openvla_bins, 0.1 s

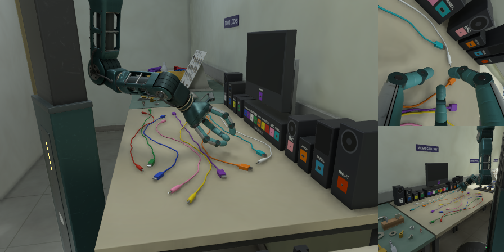R 116 34 859, 77 63 -9, -4 -10 -99, 31, tips 0 -24 153, 21 12 152, -21 12 152. Base. Camera 1210, -3 -95 -30

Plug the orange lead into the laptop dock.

128 133 119 128 140 132 53 128 128 128 128 128 128 128 128 128 128 128 128
